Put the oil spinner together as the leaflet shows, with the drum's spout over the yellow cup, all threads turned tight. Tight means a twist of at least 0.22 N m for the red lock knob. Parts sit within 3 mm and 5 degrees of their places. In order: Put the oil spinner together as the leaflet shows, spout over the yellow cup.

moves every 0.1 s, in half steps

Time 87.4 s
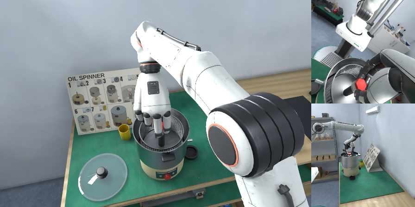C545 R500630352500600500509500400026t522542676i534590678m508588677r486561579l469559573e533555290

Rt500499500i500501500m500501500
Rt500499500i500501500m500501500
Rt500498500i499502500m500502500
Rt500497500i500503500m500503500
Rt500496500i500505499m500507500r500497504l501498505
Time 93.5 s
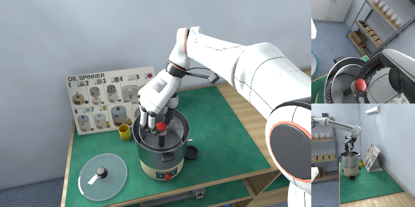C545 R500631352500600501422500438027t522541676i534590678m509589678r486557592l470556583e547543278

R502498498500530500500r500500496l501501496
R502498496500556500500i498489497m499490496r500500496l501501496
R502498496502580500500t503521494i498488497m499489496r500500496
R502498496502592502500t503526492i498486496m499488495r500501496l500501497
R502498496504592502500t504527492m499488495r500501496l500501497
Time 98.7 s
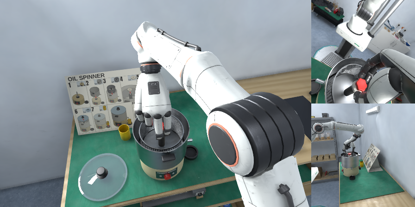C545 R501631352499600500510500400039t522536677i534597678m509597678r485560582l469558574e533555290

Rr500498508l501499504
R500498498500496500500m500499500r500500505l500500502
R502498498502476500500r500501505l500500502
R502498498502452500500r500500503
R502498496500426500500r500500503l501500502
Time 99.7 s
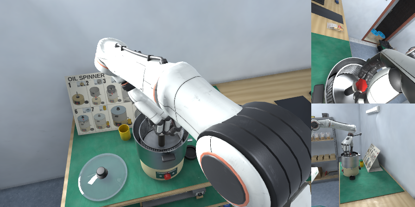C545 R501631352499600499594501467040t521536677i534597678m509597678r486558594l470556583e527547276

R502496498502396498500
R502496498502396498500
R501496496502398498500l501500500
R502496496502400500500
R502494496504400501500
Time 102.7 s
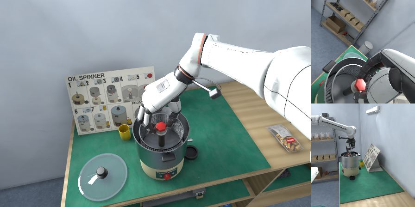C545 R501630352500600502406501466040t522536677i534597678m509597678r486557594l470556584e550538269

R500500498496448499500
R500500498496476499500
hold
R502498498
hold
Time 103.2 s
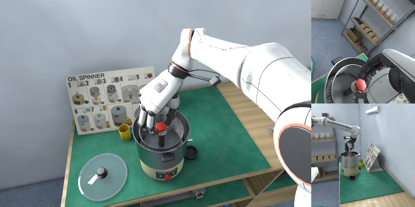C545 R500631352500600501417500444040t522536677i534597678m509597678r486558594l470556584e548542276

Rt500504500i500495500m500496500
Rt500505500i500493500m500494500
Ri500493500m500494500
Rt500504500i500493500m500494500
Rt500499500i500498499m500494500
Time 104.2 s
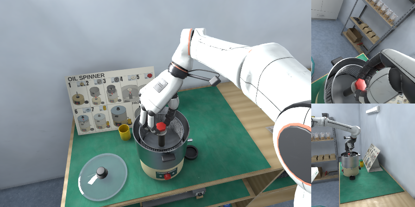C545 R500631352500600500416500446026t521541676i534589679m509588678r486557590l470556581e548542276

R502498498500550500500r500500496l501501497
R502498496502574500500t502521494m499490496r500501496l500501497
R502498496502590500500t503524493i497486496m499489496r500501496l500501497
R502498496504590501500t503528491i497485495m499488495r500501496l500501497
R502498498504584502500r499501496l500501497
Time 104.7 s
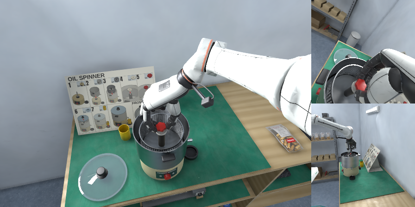C545 R501631352501600499401501512025t520541676i534588678m508588678r486558584l470558575e553533258

R502498498504576502500r499501497l500501497
R500498498504562501500t504528491r500501497
R500498498504554499500
R500498498502552498500r500502499
R500498498502548498500
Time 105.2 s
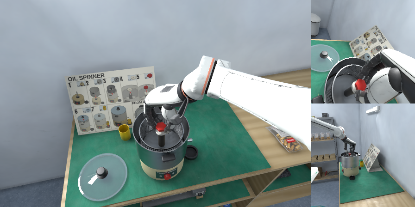C545 R501631352501600499425501567025t520541676i534588678m508588678r486560580l469559572e555530241

R500498498504542501500
R500498498502538500500
R500498498502536498500
R500498498502538498500t506528491
R500498498500538498500
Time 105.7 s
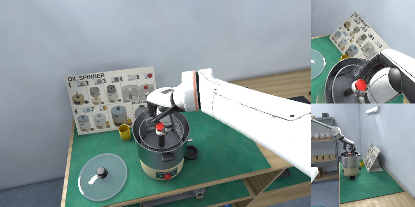C545 R501631352500600500456500590025t520541676i534588678m508588678r486561580l469559572e557530235

R500500498500536498500
R500500498500538498500
R500498498500538498500
R500498500500538498500
R500498500500538498500
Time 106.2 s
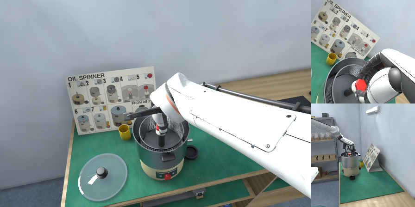C545 R501631352500600499490501599025t520541676i534588678m508588678r486561580l469559572e556530235

R500500500500548500500
R500498500500564500500
R500498500500576498500
R500498500500584498500
R500498502498594498500
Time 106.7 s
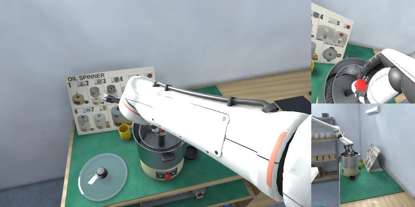C545 R501631352499600500551500586025t521541676i534588678m508588678r486561580l469559572e549531244

R500498502498598498500
R500498502498598498500
R500500502496600499500t507528491i497485495
R500500502496602499500
R500500502496606499500
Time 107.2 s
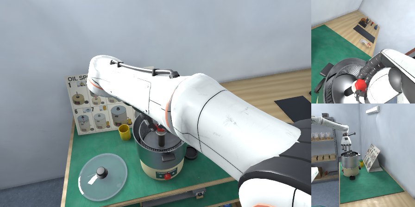C545 R501631352500600500600500508025t520541676i534588678m508588678r486561580l469559572e531540266

R502500502498604502500
R502500502498604502500
R502500502498604502500
R502500502498604502500
R502500500499602504500
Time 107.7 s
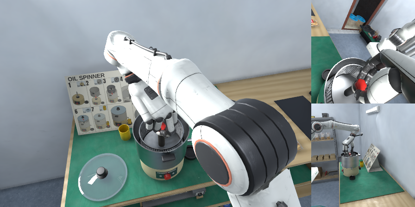C545 R501631352501600500561500421025t520542676i534589678m508588678r486561580l469559572e527554286

R502500500499590504500
R502498500498570504500
R502498500499546504500
hold
R500498500500506502500t510527492i497484495
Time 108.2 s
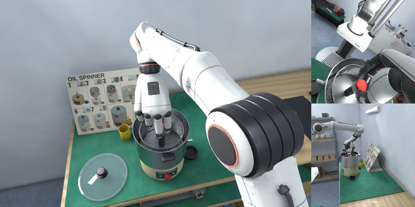C545 R501631352500600500511500401025t518542676i534588678m508589678r486561580l469559572e533555290

R500498500500502502500
hold
Rt512527492m500486495
Rt506514497i498492498m500493498
Rt499500500i499500500m499500500
Rt500499500i500501500m499501500
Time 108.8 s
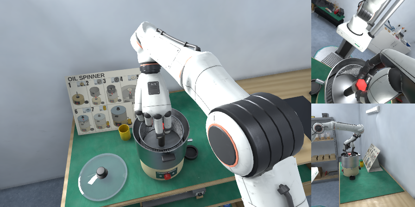C545 R501631352500600500511500401027t518541676i534589679m508590678r486561580l469559572e533556290

Rt500499500i500501500m500501500
Rt501498500i500502500m500501500
Rt501497500i500502500m500502500
Rt502495500i499507499m500506499r500499502l501498504
Rt502497500m501505499r500497509l500498504
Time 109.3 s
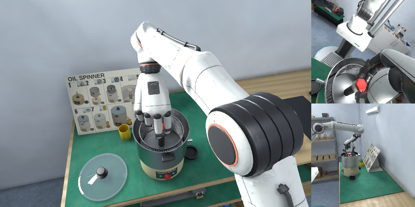C545 R501631352500600500510500401035t518537676i534594678m508594678r486560580l469558573e533556290

Rt502499500i499504499r500499507l501497505
Rt502500500i500499500r500499504l501499506
R502488496502496500500r500500503l501499505
R502470496502490500500m500499500l500500505
R502452496504486502500r500500503
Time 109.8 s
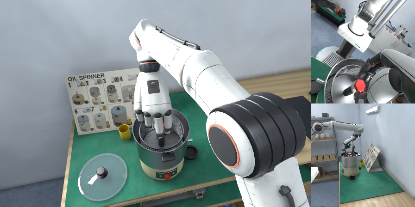C545 R501628352499600501514501401039t521536676i534596678m509597678r486558590l470555582e533555289

R502444496509482505500r500500503l500500502
R505446495514482504500
R505458495512486504500r500499502
R502474496506492503500
hold
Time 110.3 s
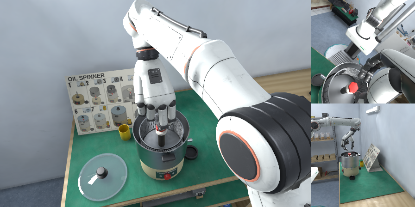C545 R501616352494599509527510404039t521536676i534596678m509596678r486557593l469555584e534549283

hold
R502498496
hold
R493496491502500502500t500497500i500504500m500504500
R478492483503498506500
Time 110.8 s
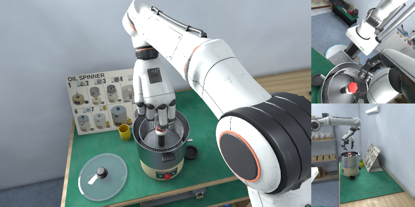C545 R500616352494599509527511404040t521535676i534597678m509597678r486557593l469555584e534549282

R457490472502496512500
R438492466502496518500
R422504462501496524500
R414518463501494526500
R412532467501494524500
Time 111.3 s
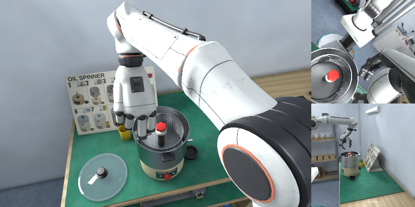C545 R480617343477597510528517406046t521533676i534600678m509600678r486557593l469555584e532546277

R411542469499494524500
R419554474495494524500
R428568481494494519500
R441582490490494515500
R452592496487494510500
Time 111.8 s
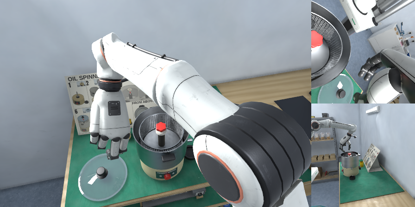C545 R457634337462592504530516406046t521533676i534600678m509600678r486557593l469555584e525551280

R462600501485494506500
R465602504485494504500
R467598504487494504500
R471592504487494504500
R477576503489496505500
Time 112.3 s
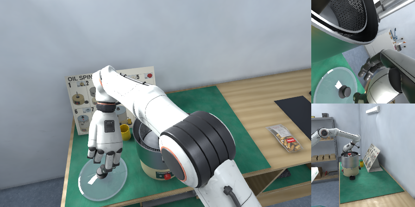C545 R447661337460591488535503407046t521533676i534600678m509600678r486557593l469555584e514570293

R484558502494496503500
R492534501498498504500
R498514500500500502500
hold
hold
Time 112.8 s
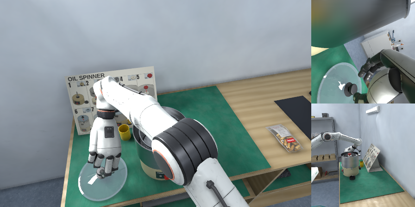C545 R444670337459590484537500407046t521533676i534600678m509600678r486557593l469555584e512578297

hold
R495514495
R489530493
R483540492
R481538492
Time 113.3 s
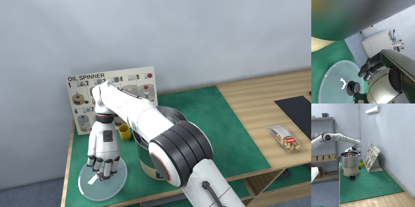C545 R441675336459590484537500407046t521533676i534600678m509600678r486557593l469555584e510581297

R485536492
R491526493
R497510496
R500500498
hold
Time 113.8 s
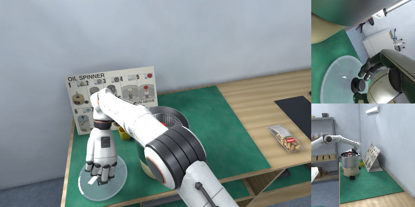C545 R439682335459590484537500407046t521533676i534600678m509600678r486557593l469555584e508585298

R502498498
Rt500503500i500498500m500498500
Rt500505500i500496500m500496500
Ri500496500m500496500
Rt500504500i500496500m500496500
Rt500503500i500496500m500496500
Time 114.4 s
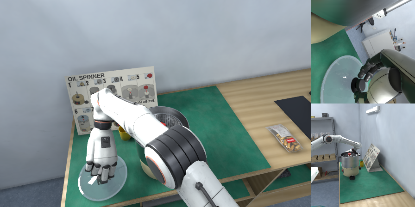C545 R439682335459590484537500407036t521538676i534596678m509596678r486557593l469555584e508585298

Rt500503500i500496500m500496500
Rt500503500i500496500m500496500
Rt500498500i500495500m500496500
Ri499500500m500496500
Rt501506499i499498499m500499499
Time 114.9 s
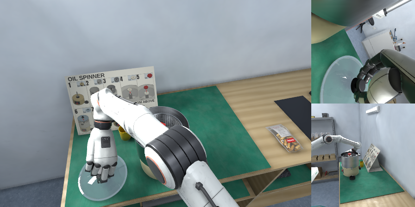C545 R439682335459590484537500407031t521538676i534591678m509590678r486557593l469555584e508585298

Rt502519496i499495498m500496498r500501497l501501497
Rt502526493i499489497m500492496r500500496l501501496
R502494498t502523494r500500496
R502476498t502522493i498487496m499489496r500500496l501501497
R502454496t502523493r500500496l501501497
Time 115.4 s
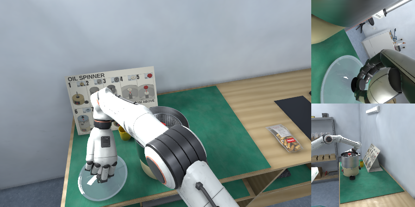C545 R439680335459590484537500407026t521542676i534591678m509590677r486557588l470557580e508584297

R505428495500502500500t502525492i498486496m499488496r499501496l500501497
R507410491500504500500r499501496l500501497
R510396487498508500500r500501496l500501497
R510390485498508498500r500501496l500501497
R510388485500508498500
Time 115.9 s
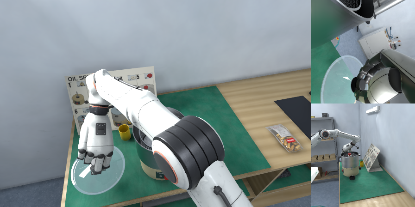C545 R440656333458590486532500405026t521542676i534590678m509590677r486559582l469559574e513570292

R510390485500508498500r499502498l500501498
R510390485498508498500
R514390488498508498500
R525394491498512500500
R541398495498514500500
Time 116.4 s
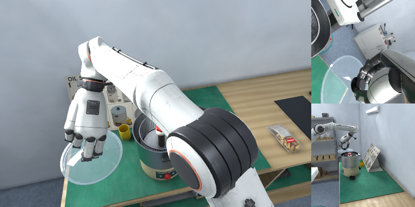C545 R443626331458590490523501403026t521542676i534590678m509589677r485560580l469560573e520557285

R562412504498516500500
R577428512498518498500
R592448520498520498500
R600466525500520500500
R605480530500520500500
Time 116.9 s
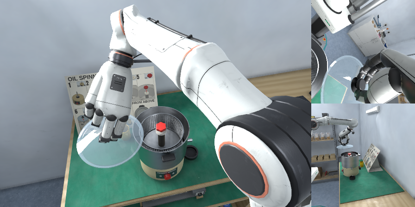C545 R465609336456590498506501400026t521542676i534590678m509589677r485560580l469560573e534546278

R605488533498520500500
R602500537498516500500
R600508539500514498500
R594514540500514498500
R584516539500512498500
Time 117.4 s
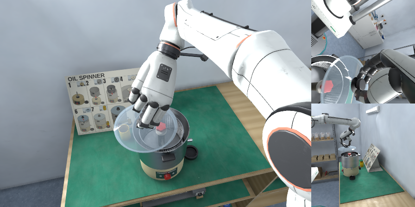C545 R491609346455589505490500401026t521542676i534590678m509589677r485560580l469560573e546542277

R565518530498508498500
R544514520500504498500t504526492i497486496r500501499
R523508509
hold
hold
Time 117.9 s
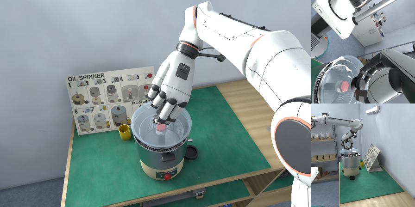C545 R502613351456590506486500401026t522542676i533591678m508589677r486561580l469560572e549543279

hold
hold
R500510502
R499524504
R502530502
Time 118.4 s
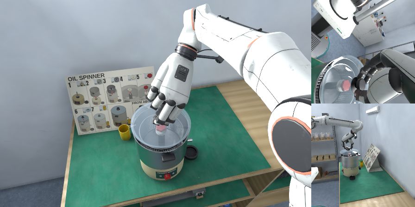C545 R501616352457590506486500401026t522542676i533591678m508589677r486561580l469560572e549544281

R502526500
R502518498
R504512499
R502508498t502526492
R502508498
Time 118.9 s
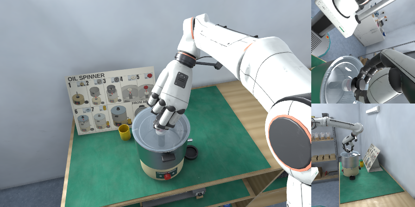C545 R501621353456590506486500401026t522542676i533591678m508589677r486561580l469560572e548545281

R501506496
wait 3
R502500498t501513497i499493498m500494498
Rt500499500i500499500m500499500
Ri500501500m500501500
Rt500499500i500502500m500502500
Rt500499500i500502500m500502500
Rt500498500i500503500m500503500
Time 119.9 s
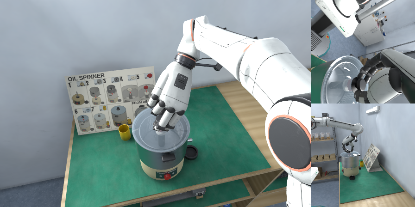C545 R501622352456590506486500401031t521540677i533593678m508592678r486561580l469560572e548545281

Rt500494500i500506500m500507500r500500504l501497503
Rt501495500i500507500m500506500r500499506l500498504
Rt501497500i500506500r500495507l501497508
Ri500501500r500498507l500499505
R504490497i500498500r500501505
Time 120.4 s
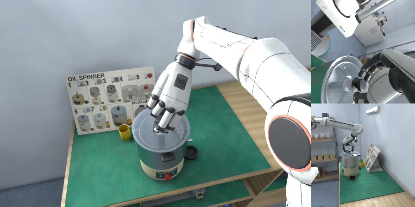C545 R501622352457590506486500401043t521535676i533600678m508599678r486557588l469556580e548545281

R510480497r500501505l501500502
R517466496r500500503l501500502
R521458495l501500502
R523458495r500499501l500500502
R519466496r500499501
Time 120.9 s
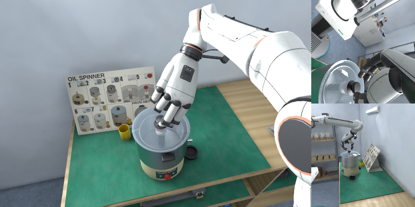C545 R505614352456590507486501401042t521534676i533598678m508599678r486558593l469556583e550543279

R510478497l501499502
R504490497
hold
hold
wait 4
R502500496
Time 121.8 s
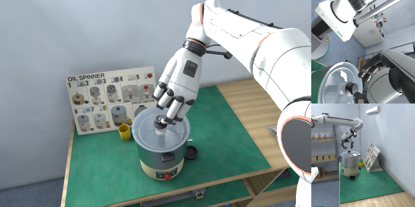C545 R507611352456590506486500401042t521534676i533598678m508599678r486557594l470555585e551543279

hold
hold
hold
R489494489506496501500t500494500i500506500m501506500
R478490479512492500500t500490500i500510500m501510500
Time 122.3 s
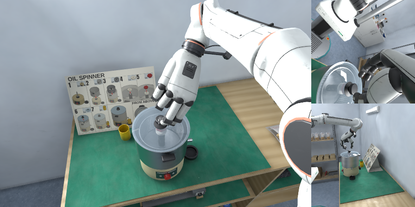C545 R505611350456589508488503401050t521531677i533602678m509602678r486557594l470555585e550542278

R464488469519486496500t500492500
R454488468523482495500
R444490467525478493500
R442494466525476491500
R439502470526476489500
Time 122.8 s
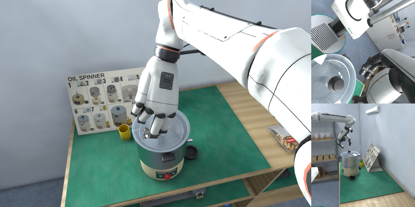C545 R490609343460589520508525404062t521525677i533608678m509609678r486557594l470555585e546537265

R435506476524474489500
R432512481522474487500
R431516487522476487500
R428524493522474485500
R426530497520474482500
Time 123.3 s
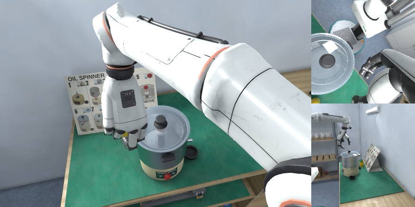C545 R471615340467589530537541417062t521525677i533608678m509609678r486557594l470555585e538537262

R423536502518474482500
R425540507516474482500
R430544511514474482500
R433546516514474482500
R443548521515472480500
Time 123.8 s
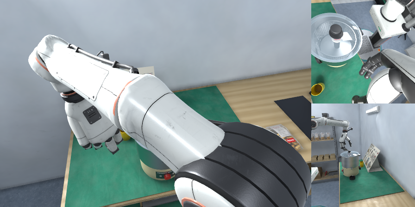C545 R451627344476590535564542436062t521525677i533608678m509609678r486557594l470555585e520547268

R453550524515472480500
R464550528515474480500
R474552531515474478500
R485554536513474477500
R497554540513474477500
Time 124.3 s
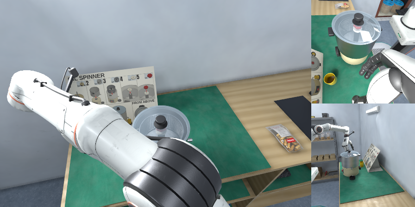C545 R443642353486590541586531460062t521525677i533608678m509609678r486557594l470555585e504560273

R508556545513474477500
R516556546511474475500
R528558550511476475500
R538558553511476475500
R542556554509478475500
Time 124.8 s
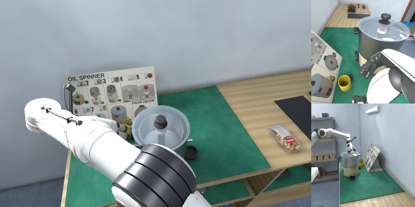C545 R449658367496588547598512485062t521525677i533608678m509609678r486557594l470555585e498570277

R542550550507480477500
R536538537504484482500
R527524526504490488500
R517512512503496494500
hold
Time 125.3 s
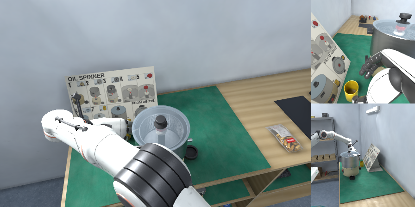C545 R456666375502587549600500496062t521525677i533608678m509609678r486557594l470555585e497574280

R504496499502500500500
hold
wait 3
R504498499
hold
hold
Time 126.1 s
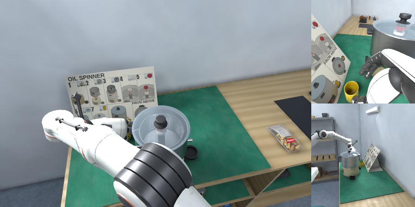C545 R456666375502587550600500496062t521525677i533608678m509609678r486557594l470555585e497574280

hold
R503514508
R504532519
R505546527
R504548529
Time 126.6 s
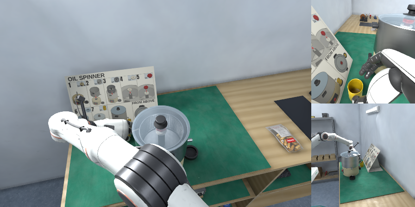C545 R457674380502587549600500496062t521525677i533608678m509609678r486557594l470555585e496579283

R503540523
R502528514
R501514508
hold
hold
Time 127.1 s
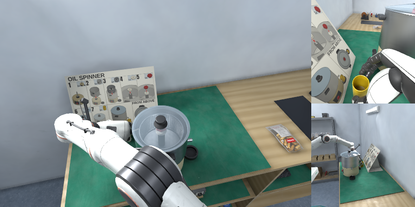C545 R457680383502587550600500496062t521525677i533608678m509609678r486557594l470555585e495586286

hold
Rt500506500i500495500m500495500
hold
Rt500505500i500495500m500495500
Rt500504500i500495500m500495500
